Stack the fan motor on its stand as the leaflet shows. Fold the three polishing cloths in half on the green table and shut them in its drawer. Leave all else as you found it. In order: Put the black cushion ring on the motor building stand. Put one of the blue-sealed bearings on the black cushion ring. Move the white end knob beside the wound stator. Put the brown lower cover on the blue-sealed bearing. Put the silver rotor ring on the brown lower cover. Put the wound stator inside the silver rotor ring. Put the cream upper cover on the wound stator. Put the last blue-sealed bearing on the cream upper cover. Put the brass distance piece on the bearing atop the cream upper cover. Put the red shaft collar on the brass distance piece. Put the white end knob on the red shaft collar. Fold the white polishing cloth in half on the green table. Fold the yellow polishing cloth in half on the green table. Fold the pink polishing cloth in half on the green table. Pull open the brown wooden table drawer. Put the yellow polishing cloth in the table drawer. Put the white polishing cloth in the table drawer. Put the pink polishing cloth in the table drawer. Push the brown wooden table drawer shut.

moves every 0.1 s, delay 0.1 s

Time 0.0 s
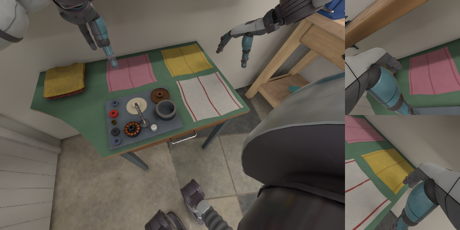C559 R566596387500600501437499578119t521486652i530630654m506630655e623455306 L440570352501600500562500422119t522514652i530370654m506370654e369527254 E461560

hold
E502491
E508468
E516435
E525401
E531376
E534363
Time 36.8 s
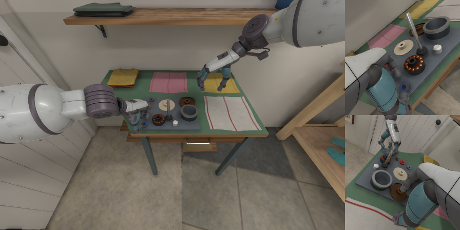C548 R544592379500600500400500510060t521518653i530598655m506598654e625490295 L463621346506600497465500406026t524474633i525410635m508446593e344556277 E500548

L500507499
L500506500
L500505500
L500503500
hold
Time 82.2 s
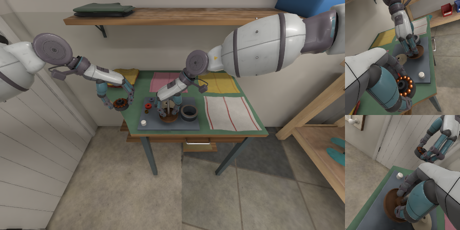C548 R493610356499600500400499497027t522533653i534580655m509581654e611511313 L441595353504600492411500454056t521482653i534405655m509405655e337547267 E500548

Rt500495500i500505500m500505500 Lt499489499
Rt500496500i500506500
Rt499498500
hold
Ri499501500
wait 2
Lt501488499
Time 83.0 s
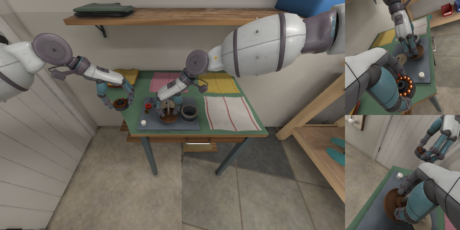C548 R493610355499600500400499497036t521530653i533586655m509586654e611511313 L441595353504600492411500454056t520481653i534405655m509404655e337547267 E500548

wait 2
R500491500
R500482500
R500471499e503488494
R500464499t500499500i500501500m500501500e505486492 L500498499
R500460500t500498500i500502500m500502500e505483491 Lt502489499
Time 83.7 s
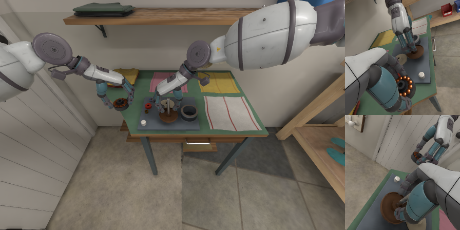C548 R493601355499600500400499497036t521530653i533586655m509586654e612507312 L441594353504600492411500454056t520481653i534405655m509404655e337547266 E500548

R500460500t500499500i500501500m500501500e502482492
R500462500t500496500i500503500m500504500e502483492
R502465501t500499500i500500499m500501500e503486492
R507475502499494500500t500496500i500503500m500504500e504500497
R512487502499488500500t500499500i500501500m500501500e505511501
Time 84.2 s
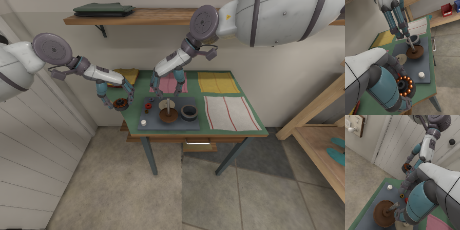C548 R493581356499600500400499496042t521527653i533588655m509589654e614498307 L441594353504600492411500454056t521482653i534405655m509405655e337547267 E500548

R516497504499484500500t500496500i500504500m500504500e507519503
R518501504500483500500t500499500i500501500m500501500e504518504
R519502504500482500500t500496500i500504500m500503500e502518505
R518501504500482499500t500499500i500501500m500501500e500514505
R519501504500483499500t501496500i500504500m500504500e499513505
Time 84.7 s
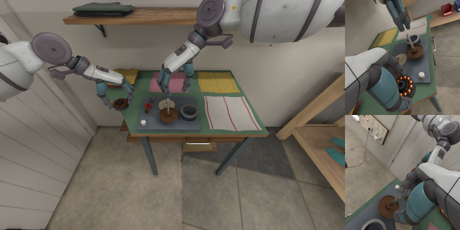C548 R502579357499600500406499466050t521523653i533593655m509593655e617506308 L441594353504600492411500454056t521482653i534405655m509405655e337547266 E500548

R518502503500483499500t501499500i500501500m500501500
R519502504499482499500t500496500i500504500m500503500
R518501504500482499500t500499500i500501500m500501500
R518502504500483499500t500496500i500504500m500504500
R518503503500483499500t500499500i500501500m500501500
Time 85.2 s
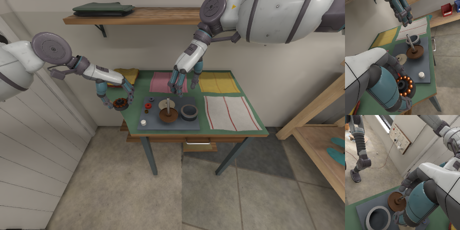C548 R512580359499600500421500438056t521520653i533596655m509597655e616511310 L441594353504600492411500454056t521482653i534405655m509405655e337547266 E500548

R515509503500483499500t500496500i500504500m500503500e492509508
R510517502500484499500t500493500i500506500m500506500e491512509
R505528501500486499500t500490500i500509500m500509500e489516511
R502537500500488499500t501500500i500499500m499500500e489518511 Le499498499
R500539500500491499500t501500500i500500499m499500500e491518509
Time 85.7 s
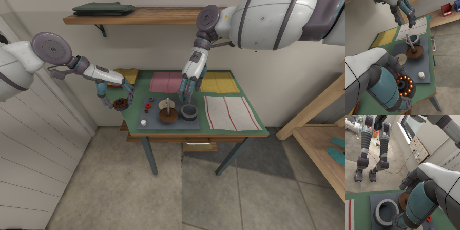C548 R518589360500600500442500418074t521511653i534605655m509605655e613516314 L441594353504600492411499454056t521482653i534405655m509405655e337547266 E500548

R500537500500494499500t500497500i500503500m500503500e490517509
R500532499500497500500t500492500i500509500m500508500
R500522500t500490500i500510500m500510500
R500513499t500490500i500509500m500509500
Rt500494500
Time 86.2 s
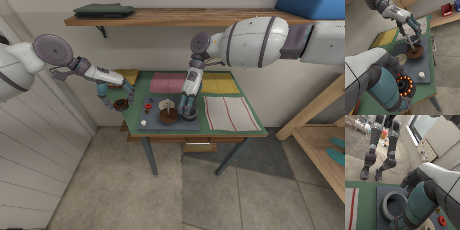C548 R518606361500600500449500414088t522504654i534612655m509612655e609526317 L441595353504600492411499454056t521482653i534405655m509405655e337547267 E500548

hold
hold
hold
hold
R501503500
R501506500
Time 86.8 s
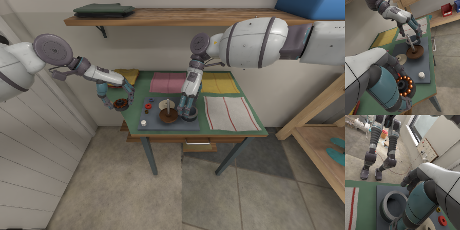C548 R518606361500600500449500414097t521499653i534616655m509616655e609526317 L441595353504600492411500454056t521482653i534405655m509405655e337547267 E500548

R500510499
R500512499500499500500
R500513500e500509501
R501513500e499510502
R501511499e500508501
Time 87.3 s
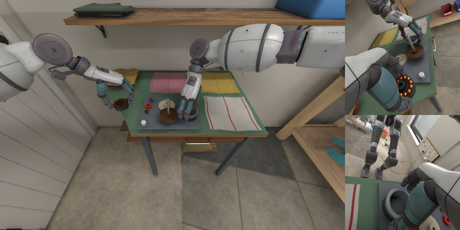C548 R518612361500600500449500414097t521499653i534616655m509616655e609528318 L441594353504600492411500454056t521482653i534405655m509405655e337547267 E500548

R500507500e499505501
Re499503501
hold
hold
hold
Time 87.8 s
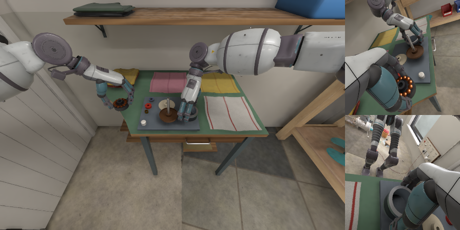C548 R518614361500600500449500414097t521499653i534616655m509616655e609530318 L441594353504600492411500454056t521482653i534405655m509405655e337547266 E500548

Rt500501500i500499500m500499500
Rt500504500i500496500m500495500
Ri500496500
Rt500504500i500496500m500495500
Rt500504500i500496500m500495500
Ri500496500m500495500
Rt500504500i500495500m500495500
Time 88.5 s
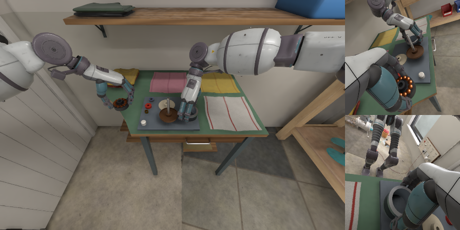C548 R518614361500600500449500414087t522504653i534611655m509610655e609530318 L441594353504600492411500454056t521482653i534405655m509405655e337547266 E500548

Rt500504500i500495500m500495500
Rt500499500i500495500m500500499
Rt500503500i500499500m500498499
Rt500511500i500497500m500495499
Rt500519500i499493500m500492499
Rt501520499i499492500m500491499
Rt501520499i499490500m500489499
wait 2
R500496500
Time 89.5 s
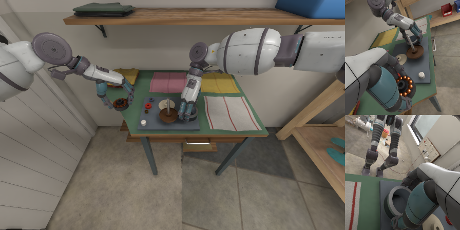C548 R518614361500600500449500414077t522508653i533606655m509606654e609530318 L441594353504600492411500454056t521482653i534405655m509405655e337547266 E500548

R500492500
R500489500
R500488499
R500487499
R500489500
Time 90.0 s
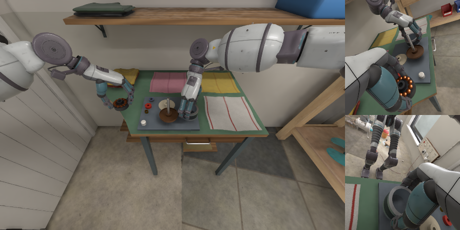C548 R518610360500600500449500414077t522508653i533606655m509606654e609528318 L441594353504600492411500454056t521482653i534405655m509405655e337547266 E500548

R500493500
hold
hold
hold
R501492500500502500500e502500499
R500484500500503500500e504495497
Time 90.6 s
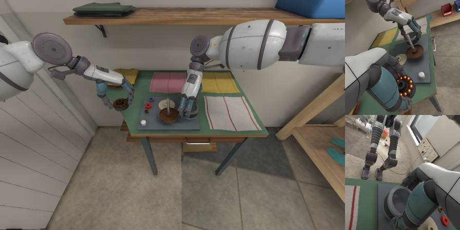C548 R518608361500600500449500414077t522508653i533606655m509606654e609527318 L441594353504600492411500454056t521482653i534405655m509405655e337547266 E500548

R500475500500505500500e506489495
R500469499500507500500e507486494
R501466499500507500500e508485493
R501466499500507500500e507484494
R500467499500507500500e506484493
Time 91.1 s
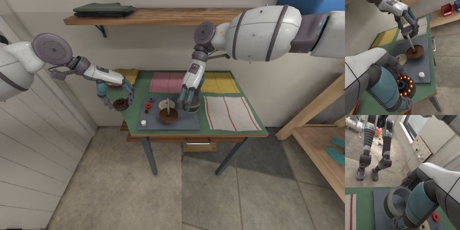C548 R518596361500600500441500419077t522508653i533606655m509606654e613521315 L441595353504600492411500454056t521482653i534405655m509405655e337547266 E500548

R500466501500508500500e506485493
R499467500500508500500e507486492
R498469499500508500500e504486494
R492476497500510500500
R484484496500512500500
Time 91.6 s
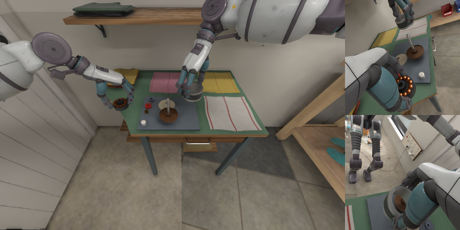C548 R518578361500600500430500428077t522508653i533606655m509606654e616513311 L441594353504600492411500454056t521482653i534405655m509405655e337547266 E500548

R477492495500515500500
R472497495501517501500e499494499
R471499494501517501500
R471499493501517501500
R471499493501517501500
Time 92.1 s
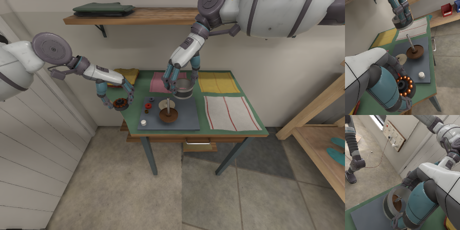C548 R506575358501600500413501450077t522508653i533606655m509606654e615508310 L441594353504600492411500454056t521482653i534405655m509405655e337547266 E500548

R472501493501517501500e494489500
R478507495500513501500e496495501
R486515497500508501500e496501503
R493524498501504501500e498508504
R498530499e499513505
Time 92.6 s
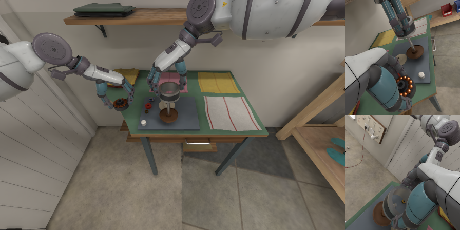C548 R493578356500600500404500474077t522508653i533606655m509606654e612504311 L441594353504600492411500454056t521482653i534405655m509405655e337547267 E500548

R500532499e500515505
R500531499e499514505
R500531499500500500500e499515505
R500529500e497515506
R501524500
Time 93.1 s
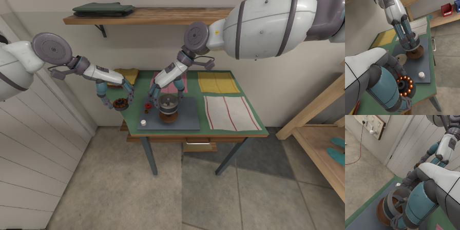C548 R492595355500600501403500475077t522508653i533606655m509606654e611511313 L441594353504600492411500454056t521482653i534405655m509405655e337547266 E500548

R501516500
R501509499
hold
hold
R500498499
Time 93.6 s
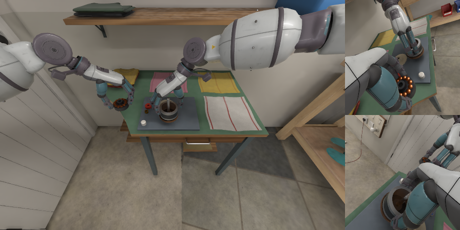C548 R493604356500600501403500475077t522508653i533606655m509606654e611515315 L441595353504600492411500454056t521482653i534405655m509405655e337547266 E500548

hold
hold
R500500500499500501500
R499501500498500502500
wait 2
R500500500
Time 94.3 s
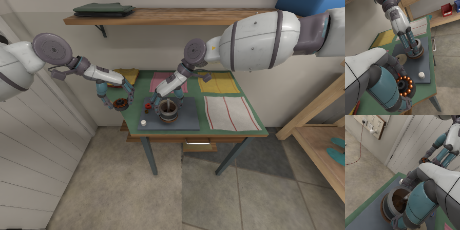C548 R492604355498600499403498475077t522508653i533606655m509606654e611517315 L441595353504600492411500454056t521482653i534405655m509405655e337547266 E500548

R500502499
R500503499
R500502500
R500501500
hold
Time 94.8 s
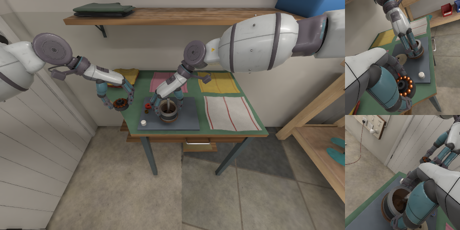C548 R492606356498600499403498475077t522508653i533606655m509606654e611517315 L441595353504600492411500454056t521482653i534405655m509405655e337547266 E500548

hold
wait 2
R501500500
Rt499519499m500490499
hold
hold
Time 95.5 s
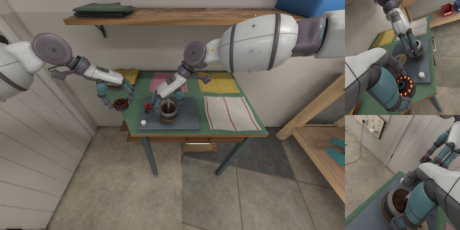C548 R493606356498600499403498475077t522508653i533606655m509606654e611517315 L441595353504600492411500454056t521482653i534405655m509405655e337547266 E500548

R500501500t500510500i500495500m500495500
Rt501500500i500501500m500499500
Rt501500500m500501500
Rt501500500
R500500499t500499500i500501500m500501500
Ri500501500m500501500
Rt500495500i500506500m500505500
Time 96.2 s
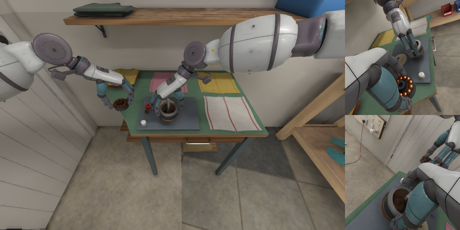C548 R492606355498600499403498475082t521506653i534607655m509608655e611517315 L441595353504600492411500454056t521482653i534405655m509405655e337547266 E500548

R500500500t500493500i500508500m500509500
Rt500495500m500507500
Ri500503500
hold
hold
R500491500
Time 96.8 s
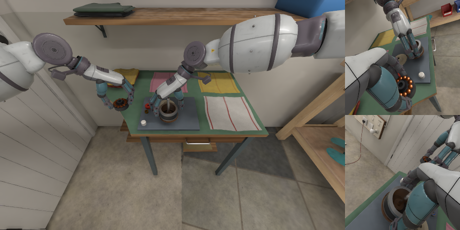C548 R492606356498600499403498475096t521499653i534616655m509616655e611517315 L441595353504600492411500454056t521482653i534405655m509405655e337547266 E500548

R500481500e502492497
R500470500e504489495
R500464499e504486494
R500459500e503481493
R501460500e502480493
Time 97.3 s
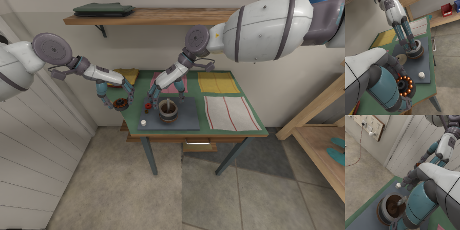C548 R492593356498600499403498475096t521499653i534616655m509616655e612513313 L441594353504600492411500454056t521482653i534405655m509405655e337547266 E500548

R508468503500501499500e505485492
R518479506499503499500
R529491509499505500500
R536498512500506500500
R539502513500506499500e525505483
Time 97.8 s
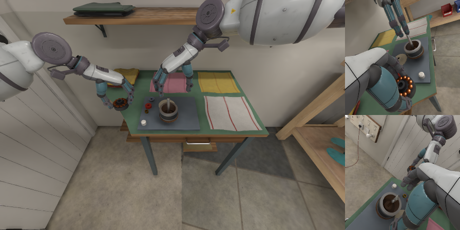C548 R502580358499600499402498480096t521499653i534616655m509616655e617506308 L441594353504600492411500454056t521482653i534405655m509405655e337547266 E500548

R539501513500506499500e523506484
R539502513500506499500e521505484
R538501513501507499500e520502483
R538502513500507499500e519505484
R538502513500506499500
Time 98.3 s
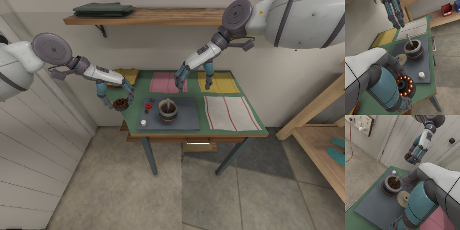C548 R522581366499600500400499492096t521499653i534616655m509616655e629509299 L441594353504600492411500454056t521482653i534405655m509405655e337547266 E500548

R538507513500506499500
R537508514500507499500
R536511514500507500500e514509488
R534511514501507500500e513510489
R528510512500506499500e509507492
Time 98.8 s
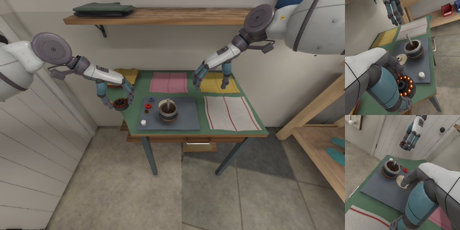C548 R542585373500600499400500504096t521499653i534616655m509616655e638512292 L441594353504600492411500454056t521482653i534405655m509405655e337547266 E500548

R520507508500504499500
R510504504
hold
hold
hold
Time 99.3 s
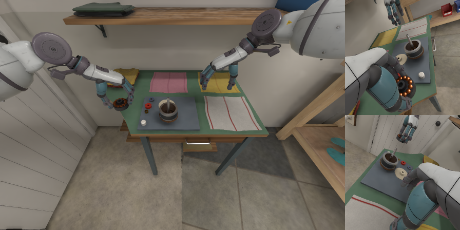C548 R549588376500600500400500509096t521499653i534616655m509616655e640514289 L441594353504600492411500454056t521482653i534405655m509405655e337547266 E500548

L506495500500499500500
R501500500 L513491501500498500500
L521487502500498500500
L527485502500497500500
L530483502500496500500e511494520
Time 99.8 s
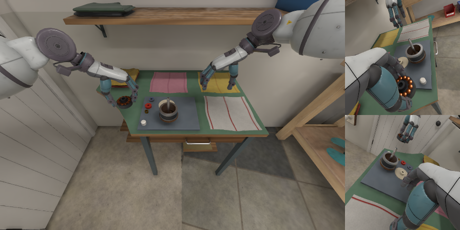C548 R549588376500600500400500509096t521499653i534616655m509616655e640514289 L448591354504600492412499452056t521482653i534405655m509405655e339546270 E500548

L530482502500496500500e512492521
L529482502500497500500e513493521
L529483502500497500500e513494521
L529484502500496500500e514493521
L530488501500496500500e515494521
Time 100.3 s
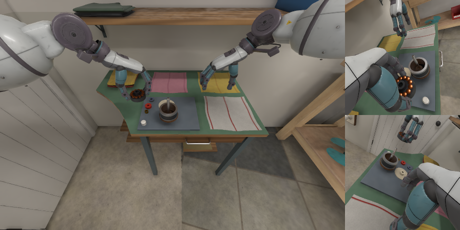C548 R549588376500600500400500509096t521499653i534616655m509616655e640514289 L463582355504600491416499446056t521482653i534405655m509405655e345543281 E500548

L531490500e516495521
L532495499e518498522
L532497500e520499523
L533499500e521499523
L532501500e520499521
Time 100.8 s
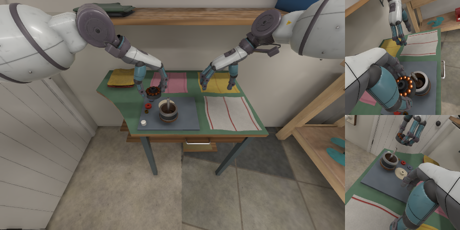C548 R549588376500600500400500509096t521499653i534616655m509616655e640514289 L480580355504600491417498444056t521482653i534405655m509405655e354542293 E500548

L531503499e520500520
L525505499e515501515
L517505499
L508501500
hold
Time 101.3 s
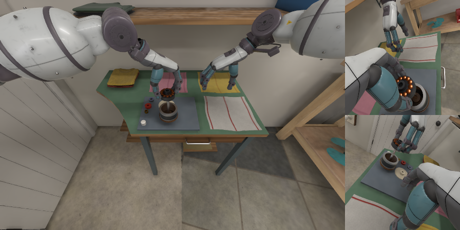C548 R549588376500600500400500509096t521499653i534616655m509616655e640514289 L493582355504600491417499444056t521482653i534405655m509405655e363542302 E500548

hold
hold
L500500500500500499500
L500502499501500498500
L500504499
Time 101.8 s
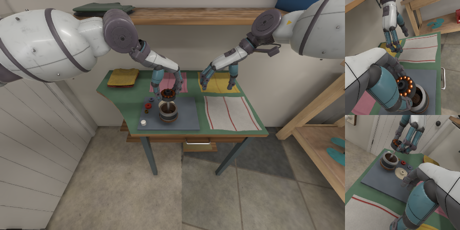C548 R549588376500600500400500509096t521499653i534616655m509616655e640514289 L493583355505599492417500444056t521482653i534405655m509405655e363542302 E500548

L499505499
L500505499
L500505500
L500505500
L500506500
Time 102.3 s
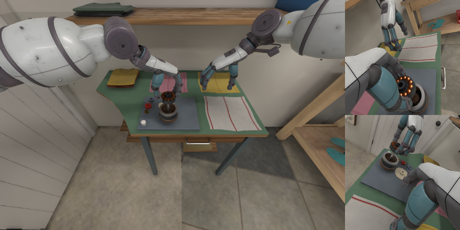C548 R549588376500600500400500509096t521499653i534616655m509616655e640514289 L493586355506600492417501444056t521482654i534405655m509405655e363545301 E500548

L500506499
L500505500
L500505500
L500505500
L500506500
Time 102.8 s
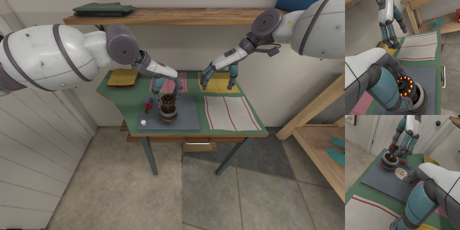C548 R549588376500600500400500509096t521499653i534616655m509616655e640514289 L493590355506600492417501444056t521482654i534405655m509405655e362547301 E500548

L500505500
hold
L500500499
hold
hold
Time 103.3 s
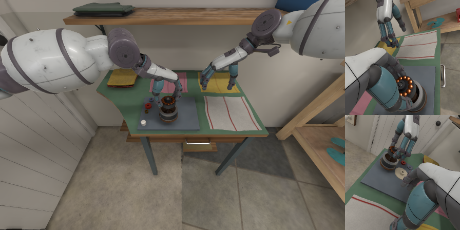C548 R549588376500600500400500509096t521499653i534616655m509616655e640514289 L493592355506600492417501444056t521482654i534405655m509405655e362548301 E500548

L500500500
L500502500
L500505500
L500506500500500501500e501498501
L500507500
L500507500
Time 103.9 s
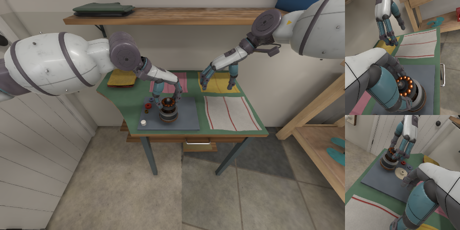C548 R549588376500600500400500509096t521499653i534616655m509616655e640514289 L493595355506600492417500444056t521482654i534405655m509405655e363549301 E500548

L500508499
L500507500
L500505500
L500504500
hold
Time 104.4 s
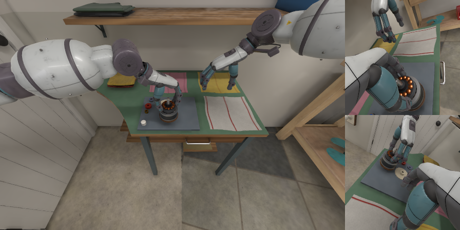C548 R549588376500600500400500509096t521499653i534616655m509616655e640514289 L493599355505600492417500444056t521482654i534405655m509405655e363550301 E500548

hold
hold
L500500499t501491499i500504500m500504499
Lt500497500i500501500m500501500
Lt500501500i500499500m500499500
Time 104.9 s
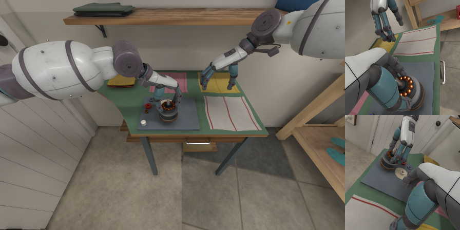C548 R549588376500600500400500509096t521499653i534616655m509616655e640514289 L493600355505600492417500444057t521482653i534405655m509405655e363551300 E500548

hold
Lt500503500i500496500m500496500
Lt500506500i500494500m500494500
Lt500506500i500492500m500493500
Li500495500
